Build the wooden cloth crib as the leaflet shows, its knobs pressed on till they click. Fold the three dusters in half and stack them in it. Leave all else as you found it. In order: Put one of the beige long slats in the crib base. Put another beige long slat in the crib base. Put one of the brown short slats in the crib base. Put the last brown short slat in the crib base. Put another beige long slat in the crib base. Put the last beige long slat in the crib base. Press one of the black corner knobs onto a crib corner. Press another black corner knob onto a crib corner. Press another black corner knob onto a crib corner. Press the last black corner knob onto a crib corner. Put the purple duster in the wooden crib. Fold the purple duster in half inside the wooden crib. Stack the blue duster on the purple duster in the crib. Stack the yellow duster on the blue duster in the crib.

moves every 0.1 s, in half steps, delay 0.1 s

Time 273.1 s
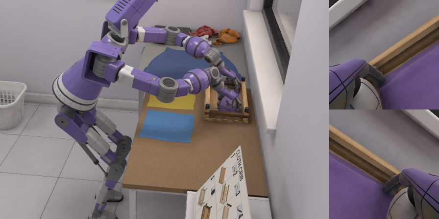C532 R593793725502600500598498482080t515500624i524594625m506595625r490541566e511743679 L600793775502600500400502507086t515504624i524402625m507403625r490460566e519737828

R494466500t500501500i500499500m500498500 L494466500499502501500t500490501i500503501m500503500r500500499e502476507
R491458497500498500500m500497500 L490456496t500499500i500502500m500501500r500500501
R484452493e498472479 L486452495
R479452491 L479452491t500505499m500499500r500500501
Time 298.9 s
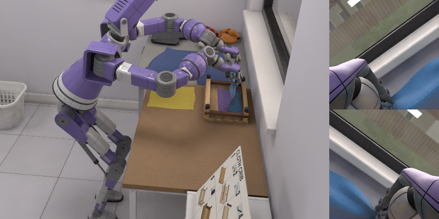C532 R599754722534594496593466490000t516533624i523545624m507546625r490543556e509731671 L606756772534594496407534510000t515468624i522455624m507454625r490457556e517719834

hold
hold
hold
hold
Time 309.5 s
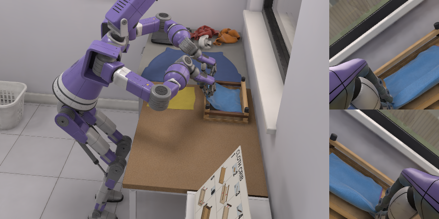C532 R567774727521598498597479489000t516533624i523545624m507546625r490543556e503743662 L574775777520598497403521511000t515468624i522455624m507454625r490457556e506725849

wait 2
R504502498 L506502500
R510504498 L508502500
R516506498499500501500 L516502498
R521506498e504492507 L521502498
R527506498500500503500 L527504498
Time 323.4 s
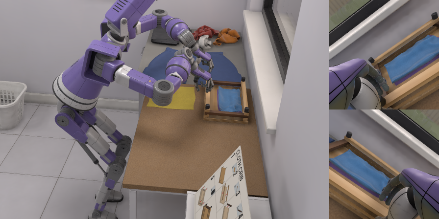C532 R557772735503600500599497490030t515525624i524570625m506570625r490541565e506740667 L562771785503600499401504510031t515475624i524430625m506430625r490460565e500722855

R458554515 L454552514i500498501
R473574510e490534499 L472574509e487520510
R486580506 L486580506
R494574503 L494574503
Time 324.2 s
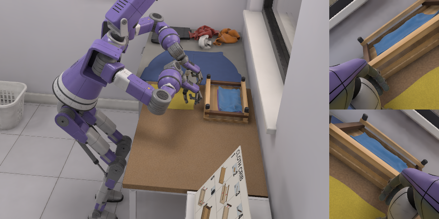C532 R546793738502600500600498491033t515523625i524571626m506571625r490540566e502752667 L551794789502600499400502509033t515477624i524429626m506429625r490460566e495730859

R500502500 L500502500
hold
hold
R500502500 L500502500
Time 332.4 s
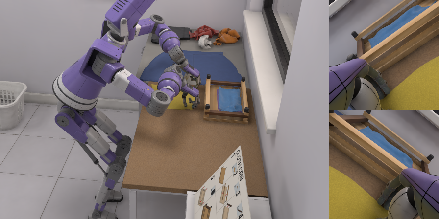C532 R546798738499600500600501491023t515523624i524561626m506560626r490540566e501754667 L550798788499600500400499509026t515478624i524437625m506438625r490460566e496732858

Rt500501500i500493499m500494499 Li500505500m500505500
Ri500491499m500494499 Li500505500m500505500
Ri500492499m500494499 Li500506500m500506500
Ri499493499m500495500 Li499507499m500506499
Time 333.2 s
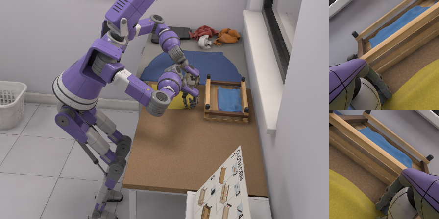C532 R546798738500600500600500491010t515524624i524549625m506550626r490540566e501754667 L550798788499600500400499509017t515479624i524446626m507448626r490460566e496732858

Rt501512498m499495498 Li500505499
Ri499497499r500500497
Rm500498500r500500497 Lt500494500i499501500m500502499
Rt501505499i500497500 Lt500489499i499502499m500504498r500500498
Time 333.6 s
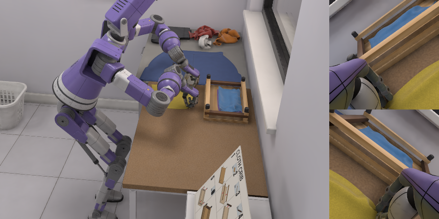C532 R545798738499600500600501491000t515533623i523546624m505546623r490540563e501754667 L550798788499600500400499509012t515479624i524451625m506453626r490460566e496732858

Rm500498500r500500497 Lt501487498i499503499m500505498r500500497
Rt501505499r500501497 Lt501488498i499505498
Rt500506499i499498499m500497500 Lr500500497
Rr500501497 Lt500494499i499504499r500500497
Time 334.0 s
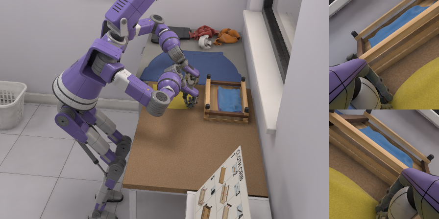C532 R545798738499600500600501491000t515534623i523544623m506544624r490541559e501754667 L550798788498600500400498509000t515470624i523453624m506457624r490460563e496732858

Rm500498499r500501498
Rt501506499 Lt500494499i499502499r500500497
Rr500501499 Li499502499
Rr500501499 Lt500493498i499502499r500499497
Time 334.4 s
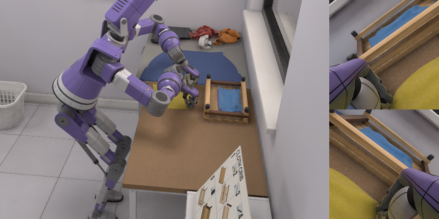C532 R545798738499600500600501491000t515534624i522543623m506543624r490542557e501754667 L550798788498600500400498509000t515469624i522456624m506456624r490460560e496732858

Rt501507498
Lr500499498
Rt501508497 Lt500492498i500502499m499502498r500499498
Rt501509497i500498499m500498499 L501502501t500491498i500503499
R501500499 L501500501r500499499
R501498499 L501496501500500497500m500502499r500499500
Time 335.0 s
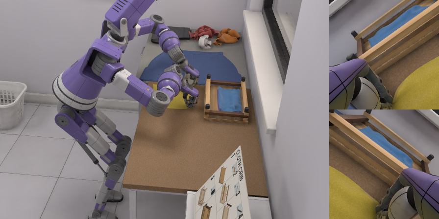C532 R545798738499600500600501491000t515535623i522544623m506543623r490543556e501754667 L550798788498600500400498509000t516468624i523456623m506457623r490458556e496732858

R500496500m500499499 L500494500t500492498r500499500
R497494500t501502499i501506502m501507501r500499502 L500492500
R496494502t500491501i503519504m502522504r500499505 L500492500
R494496500t500483501i501530503m501531503r500498509 L500490500501500499500
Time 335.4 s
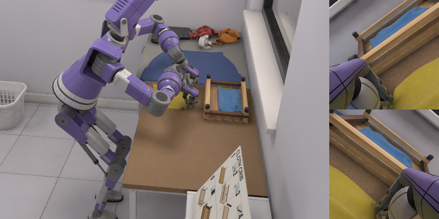C532 R545798738499600500600501491000t515535623i523544623m506544623r490543556e501754667 L550797788499600500400499509000t515464623i523456623m506457623r490457556e495732859

R493498502t500483501i502527501m500522500r500498508 L500492500
Ri500519498m499515499r500499505 L500492500
R496500502t500495500i499509498r500500502 L500494500499500499500
R497500500r500500501
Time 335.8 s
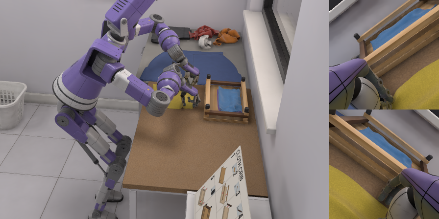C532 R544797738499600500600501491038t515519624i525572626m507572625r490540565e501754667 L550796788500600501400500509000t515464623i523456623m506457623r490457556e495731859

hold
Ri500501500 Li499499500m500498499
hold
Lt500497499i499498500m500496500r500499499
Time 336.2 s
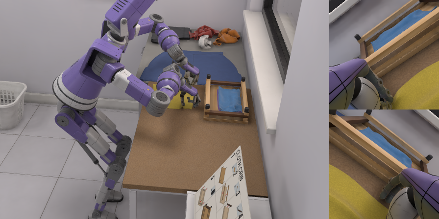C532 R544797738499600500600501491044t515518624i524576625m507576625r490540566e501754667 L550795788500600500400500509000t515464623i523456624m506457623r490457556e495731859

Lt500502501i500496501m500496502r500500501
Rt500497500i500503500m500503500 Li501494502r500501502
Lt501506501i502489503m500491503r500502504
Rt500496500i500502500 L497502500t501512501i503477503m501480502r500503506
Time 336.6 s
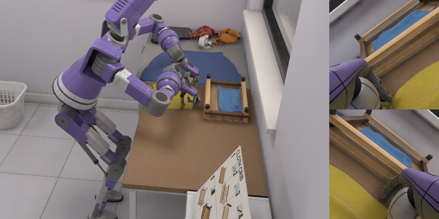C532 R544797738499600500600501491044t515517624i524577625m507576625r490540566e501754667 L550795788500600500400500509000t514466624i522455624m506452624r490457556e495731859

L494502500501500501500t500517500i503471501m500478500r500503507
R499500501500502500500 L493502502t500514500i501477499m500478499r500501507
L494502500i499485498m500486499
L494502500m500492500
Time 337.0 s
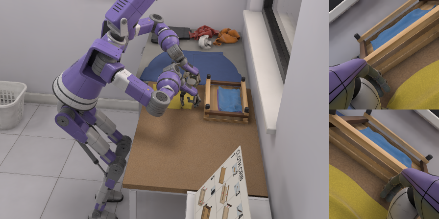C532 R544797738499600500600501491050t515514624i524579625m507579625r490540566e501754667 L549796788500600500400500509036t515481624i525428626m506430625r490460564e495731859

L494502500
Rt500501500
L497502500
hold
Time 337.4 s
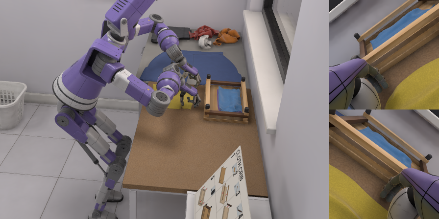C532 R543797738499600500600501490050t515514624i524579625m507579625r490540566e501754667 L548796789500600500400500509047t515484624i524422625m506422625r490460566e494731859

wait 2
R500496500
R499492499 L497500500499500501500
R497490500501498499500
R494490500 L496502499
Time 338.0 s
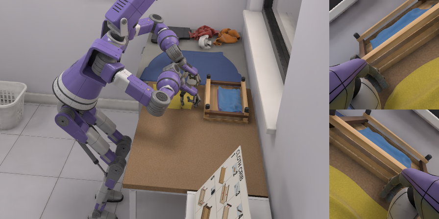C532 R543796738499600500600501490049t515515624i524579625m507579625r490540566e501754667 L548796789499600500400499509047t515484624i524422625m506422625r490460566e494731860

R492492500 L496504499
R490498502 L497506500
R492506500 L500508500
R493512502 L500508500
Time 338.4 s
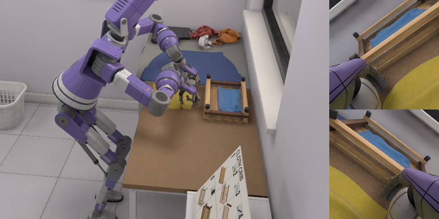C532 R542795739500600501600500491049t515515624i524579625m507579625r490540566e501753666 L547797788499600500400499509047t515484624i524422625m506422625r490460566e494732860

R497514500 L500508500
R500514500 L500506500
R500514500 L500506500
R500510500 L500504500
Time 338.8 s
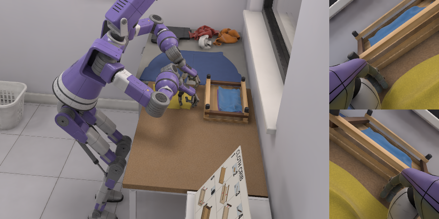C532 R541797739500600501600500491049t515515624i524579625m507579625r490540566e500755666 L547798788499600500400499509047t515484624i524422625m506422625r490460566e494732859

R500506500
hold
hold
R500506500500500503500t500502500i500499500m499499500 Lt500498500
Rt501507500i500497500m499497499r500500498 Lt500493500i500503500m500502500r500500498
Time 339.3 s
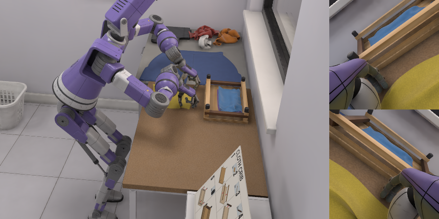C532 R541798739499600501600501491049t515515624i524579625m507579625r490540566e500755667 L547798788499600500400499509047t515484624i524422625m506422625r490460566e494733859

R499504499500500503500t500504500i500496500m500496500r499500500 L497502500t500491499i500504500m500504499r500500497
R499504499500500503500t500504500i500498500m500498500r500500499e501494499 L497502500500500503500
Rt501509499i500496499m500496499r500501498 Lt501491499i500504500m500504500r500500497
Rt501509499i499496499m500496499r500500497 Lt501494499m500503500r500500497
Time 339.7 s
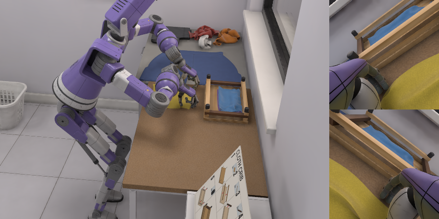C532 R541798739497600501600503491043t515518624i524576625m506576625r490540565e500755666 L546798788498600500400498509036t515477623i524425625m506426624r490460564e494732859

Ri499496500r500500497 Lt500496500i500504500m500503500
R497504500t500502500m500498500r500500497 Lt500504501i500502500m500501501r500500504
Rt500503500i500495500m500498500r500500497 Lt500502501
Rt499495501i500498500m500501501r500500504 Lt500505501i500502500
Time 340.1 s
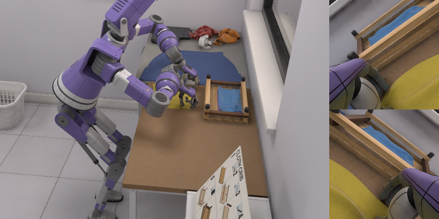C532 R541798739498600501600502491033t516526623i523575625m506572624r490541561e500754666 L547798788498600500400498509032t515475624i524427625m506428625r490460563e494732859

Rt499497501m500500501 L497504500t500501500i500503500m500502500
R496504499t499499501i500499500 Lt500499500i500502500
Rt500506499i500497500m500498500r500501500 Lt500493499i500504499m500503499r500500498
Rt500509498i500495499m500497499r500500497 Lt500492499m500503499r500500497
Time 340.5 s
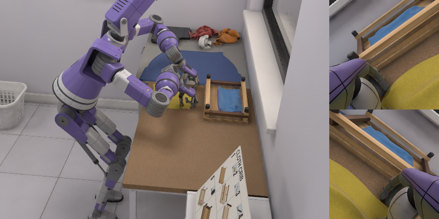C532 R541798739498600501600502491035t515524624i524575625m506572625r490540565e500754666 L547798788499600500400499509033t515476624i524427626m506430625r490460566e494732859

R497504500t500506499r500500497 Lt500495499
Rt500504499m500498499r500500497 L497502500t500495499i499504500m500503500r500500497
R496504502t500503500i499496500m500498500r500500497 L496502502i499504500r500500497
Rm500498500 Li499504500m500502500
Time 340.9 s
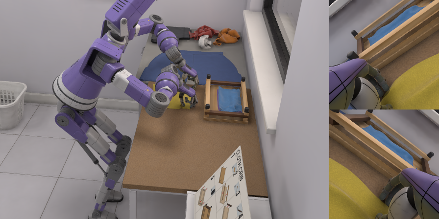C532 R541798739498600501600502491025t515531623i524572625m506569624r490541562e500755666 L546798788498600500400498509023t515469623i524429625m506433624r490459562e494732859

Rr500501497 Lt500497500i500504500m500502500r500500497
Rt500502500i500495500m500498500r500501497 Li500504500
Rt500502500i500494500m500498500 Lt500498500i500505500m500502500r500499497
Ri500494499m500498500r500501498 L497504500t500498500i500506499m500502500
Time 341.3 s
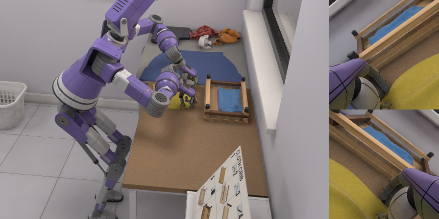C532 R541798739498600501600502491021t515534623i523572625m506567624r490542558e500755666 L546798789499600500400499509018t516465623i524431626m506435624r490459559e494732860

Rt500502500i500494499m500498500r500501498 Lt499507502i500504500m500499501r500501508
Rt499492501i500495499m500501501r500499506 Lr500500507
R497504500i500496500 Li500503500r500500507
Ri500496500 Lr500500502
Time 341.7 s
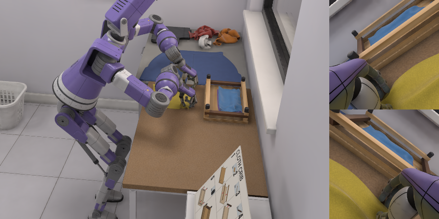C532 R540798739498600501600502491020t515532623i524569625m506566625r490541559e500755666 L546798789499600500400499509021t515470624i524433626m506435625r490460564e494732860

Rt500497501i500495501r500499505
Ri500495500 Li500503499
Lt500502500i500504499
hold
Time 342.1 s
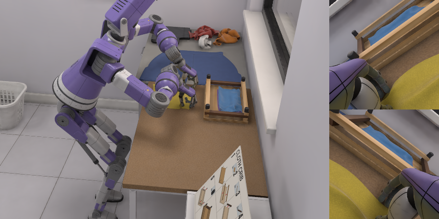C532 R541798739498600501600502491025t515527624i524568626m506567625r490540566e500755666 L546798789499600500400499509022t515471624i524434626m506435625r490460566e494732860

R500500500500500500500i499495499 L500500500500500500500t501503500
Li500499500
Ri499498499 Li500498500
Ri500502500
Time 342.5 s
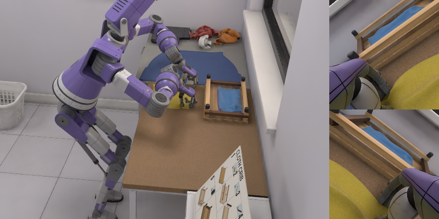C532 R540798739498600501600502491023t515527625i523563625m506567625r490540566e500755666 L546798789499600500400499509023t515473624i524436625m506434625r490460566e494732860

Ri500503500
hold
Ri500502500
Ri501500500
R500496500 L500502500
R500492500 L500504500t500497500i500502500m500504500
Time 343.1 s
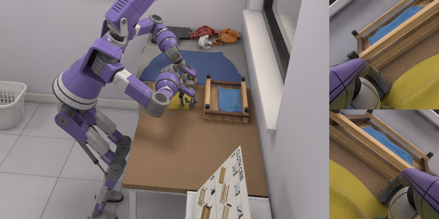C532 R541798739498600501600502491025t515527625i523566625m506567625r490540566e500755666 L546798789499600500400499509023t515473624i524435625m506434625r490460566e494732860

R500486500 Lt500495500i500504500m500505500
R500482500t500497500i499504500m500503500 L497504500m500505500
R501480501499500499500t500491500i499509500m500509500 Lt500494500i500504501m500506500
R501482501t500486500i500514500m500514500 L499504501t500494500i500504500m500505500
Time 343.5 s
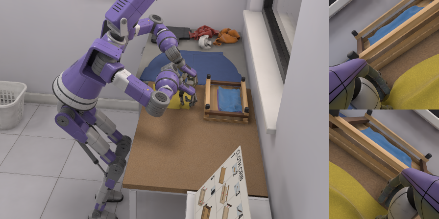C532 R540796739498600501600502491025t515527625i524566625m506567625r490540566e501754666 L546798788499600500400499509018t515472625i524438625m506439625r490460566e494732860

R497486500t500484500i500516500m500516500 L499504501t500494500i500505500m500505500
R493490502 L497506503i500507499m500506499
R487494502 L497506503t500498499m500506500
R486498503 L499506501i499506500m500505500
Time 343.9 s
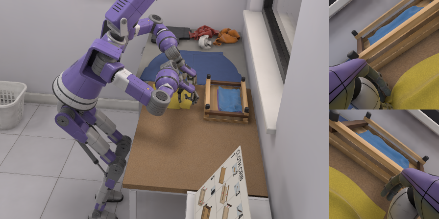C532 R540792739499600500600501491058t515511625i524583625m506584625r490540566e501752667 L545798788498600500400498509011t515469625i524442626m506445625r490460566e494732860

R487500502 L499506501i499505500m500505500
R490500502 L496506502i499505500m500506500
Li500506499
L493506502t500498500m500501500
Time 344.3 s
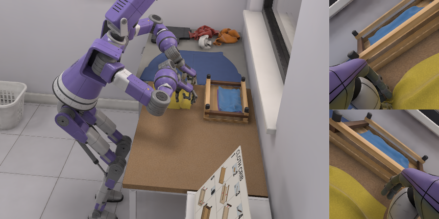C532 R537792739499600500600501491062t515508625i524585625m506585625r490540566e501753667 L545798789499600500400499509005t515469625i524447626m507450626r490460566e493732860

Lt501493499i499504499m499504498
L492508500t501488497i498505498m499506496r500500497
Lt501488497
Lm499506497r500500497
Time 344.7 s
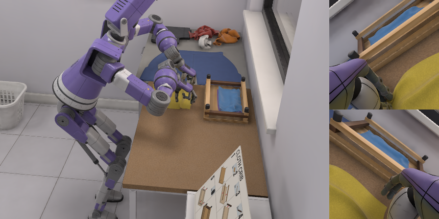C532 R537792739499600500600501491062t515508625i524585625m506585625r490540566e501753667 L545798789499600500400499509002t514467625i524449626m506451626r490460565e493733860

Lr500500497
hold
Lr500500497
Lr500499497
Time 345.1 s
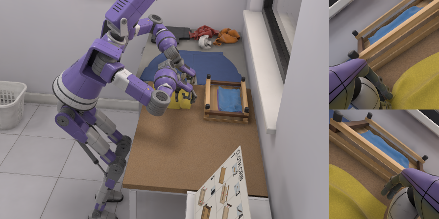C532 R537792739499600500600501491062t515508625i524585625m506585625r490540566e501753667 L545798789499600500400499509000t514465624i524449626m506452625r490460561e493733860

hold
Lr500499497
R500502500 Lr500499498
R500506500
